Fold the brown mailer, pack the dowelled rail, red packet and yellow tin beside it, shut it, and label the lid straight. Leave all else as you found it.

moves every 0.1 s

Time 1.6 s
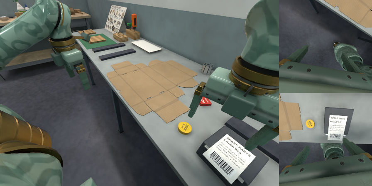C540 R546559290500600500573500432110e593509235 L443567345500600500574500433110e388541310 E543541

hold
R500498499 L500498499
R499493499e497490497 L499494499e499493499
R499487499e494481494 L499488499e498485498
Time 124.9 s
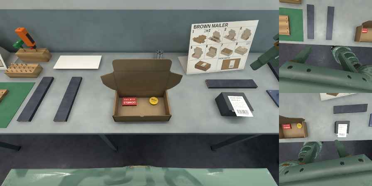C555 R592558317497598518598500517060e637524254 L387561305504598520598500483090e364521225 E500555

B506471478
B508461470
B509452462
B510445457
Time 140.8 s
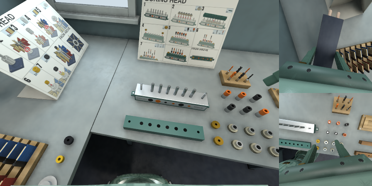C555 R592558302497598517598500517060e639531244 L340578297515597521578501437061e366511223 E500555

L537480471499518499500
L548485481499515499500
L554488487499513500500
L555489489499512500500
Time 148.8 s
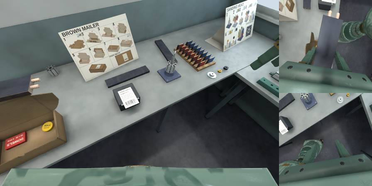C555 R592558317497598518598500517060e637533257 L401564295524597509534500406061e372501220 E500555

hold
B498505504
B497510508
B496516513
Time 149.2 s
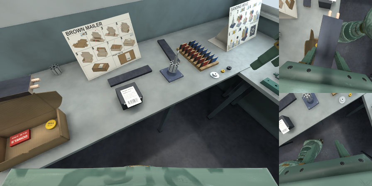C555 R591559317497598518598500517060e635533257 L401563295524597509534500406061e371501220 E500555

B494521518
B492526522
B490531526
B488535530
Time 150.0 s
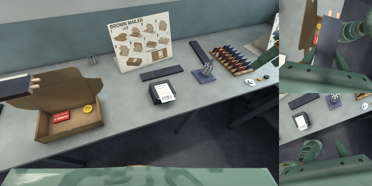C555 R592558317497598518598500517060e636533257 L401564295524597509534500406061e371501220 E500555

B484548540
B484548540
B484547540
B484547539
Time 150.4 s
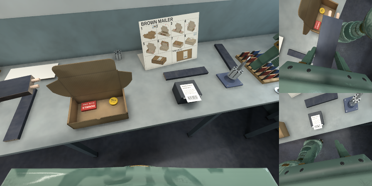C555 R592558317497598518598500517060e636533257 L401564295524597509534500406061e372501220 E500555

B485545538
B486542536
B487539533
B488536530
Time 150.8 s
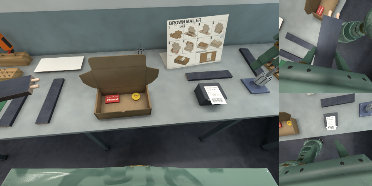C555 R592558317497598518598500517060e636533257 L401564295524597509534500406061e372501220 E500555

B490531526
B492526522
B493521518
B495516513
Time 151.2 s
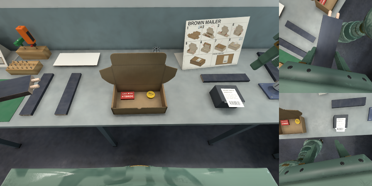C555 R592558317497598518598500517060e636533257 L401564295524597509534500406061e372501220 E500555

B497510508
hold
hold
hold
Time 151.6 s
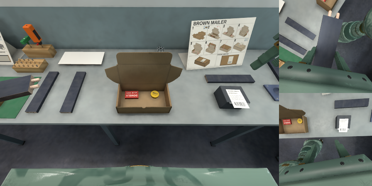C555 R592558317497598518598500517060e636533257 L401564295524597509534500406061e372501220 E500555

Le497506500
Le492517500
L499500499e489525500
Le489527502
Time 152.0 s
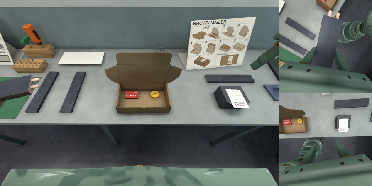C555 R592558317497598518598500517060e636533257 L401564295524597509534500406061e369507220 E500555

Le490527503
Le492525504
L513507504500501500500e492524514
L531517511500503500500e490529530
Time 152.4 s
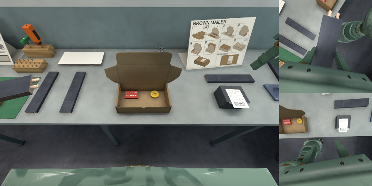C555 R592558317497598518598500517060e636533257 L403564296524597509534500406061e365517223 E500555

L544524517499504500500
L547525518500504500500
L546525518500504499500
L546525517500504499500
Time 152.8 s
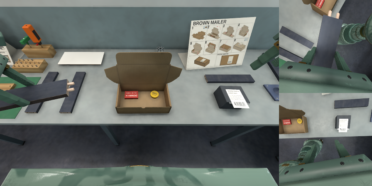C555 R592558317497598518598500517060e636533257 L422575303524597507528500404061e363538244 E500555

L546525517500505500500
L547524517501505500500
L547524517500504500500
L546525517500504499500
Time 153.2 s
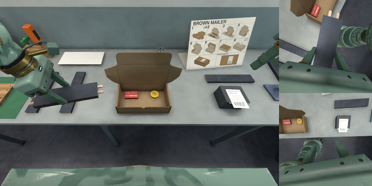C555 R592558317497598518598500517060e636533257 L441586310525597505522500402061e373557266 E500555

L546525517500504499500
L546525517500504499500
L546525517501504500500
L546525517501505500500e541527525
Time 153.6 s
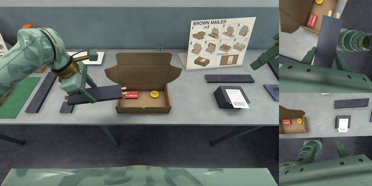C555 R592558317497598518598500517060e636533257 L461596317525597504515500401061e388568281 E500555

L545525517500505500500e543527522
L545525516500504499500
L545525517500504499500
L546525517500504499500
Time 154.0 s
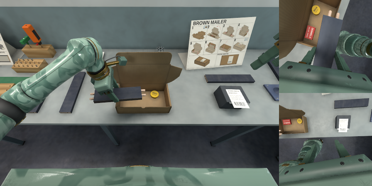C555 R592558317497598518598500517060e636533257 L480606324525597502509499400061e407578290 E500555

L545526517501504500500e548518508
L545526516501504500500e548517505
L545526516501504499500e548513504
L544526517500504499500e547508503
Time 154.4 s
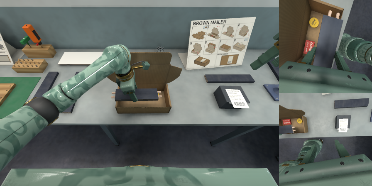C555 R592558317497598518598500517060e636533257 L500617331525597500502500400061e428584293 E500555

L531518512500503499500
L513508505
hold
hold
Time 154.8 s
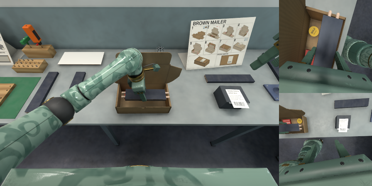C555 R592558317497598518598500517060e636533257 L508622335526597500500500400061e436585294 E500555

hold
hold
hold
L498500500
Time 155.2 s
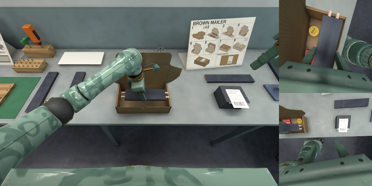C555 R592558317497598518598500517060e636533257 L508622335526597500500500400061e436585294 E500555

hold
hold
hold
L496512500
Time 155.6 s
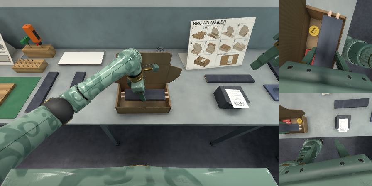C555 R592558317497598518598500517060e636533257 L508622335526597500500500400061e436585293 E500555

L493524501
L494531501
L498531501
L500531500
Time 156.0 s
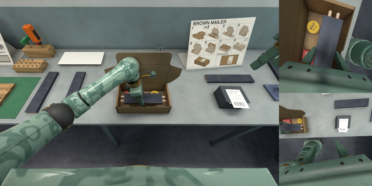C555 R592558317497598518598500517060e636533257 L506634335526597499500499400061e436589290 E500555

L500530499
L500525499
L500518499
L500514499
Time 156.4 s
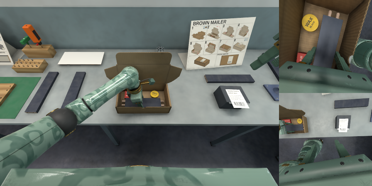C555 R592558317497598518598500517060e636533257 L506645335526597499500500400061e438592287 E500555

L500513499
L499509499
hold
hold
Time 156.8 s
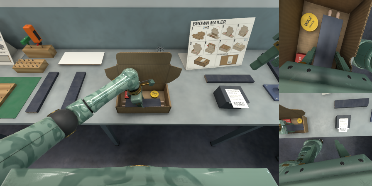C555 R592558317497598518598500517060e636533257 L506646336527596500499500400061e438593287 E500555

R486506520502488504497 L499506499
R472512538505475508495 L499503499500499501510
R465516546507469510500 L499502499499499501508
R465514545508470510500 L500495500
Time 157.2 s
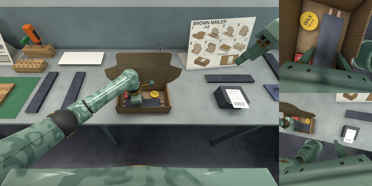C555 R583562329483597520589507544055e633538265 L506647335526597500500500400071e438593286 E500555

R466513543508470510500 L500474500
R465514542508469510495 L500454500501501500500
R463514541508469511500 L500443500
R460512537508469511500 L500441500
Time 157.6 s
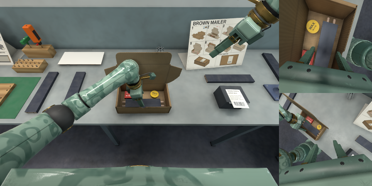C555 R568568347461590517560512579050e623548280 L506631335526597501500501400069e435589290 E500555

R456510531508469511500 L500441500e496478519
R451510524508468510495 L501441500499500499500e497475520
R448509520508468510500 L501441500e496471521
R449507516508470510500 L501440500500500498497e496466521
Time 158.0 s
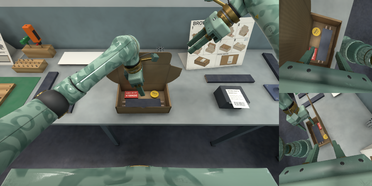C555 R549572358443582503517509598045e606555295 L506607335527596500500500400069e433578298 E500555

R467504509505481507500 L501441500e496463520
R487501503 L501441500500500498500e496460519
L501441499499500498500e497459517
R501499499501500500500 L499443500499500498500e496460514
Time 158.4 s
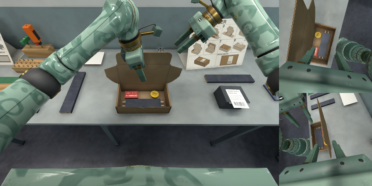C555 R540574361438579496500505600045e598556300 L506583336529596501501501400066e431563306 E500555

L491452503500500496500e491469509
L482462508500500494495e484480503
L469476514500500492500e475496496
L460488518500500490496e469509491
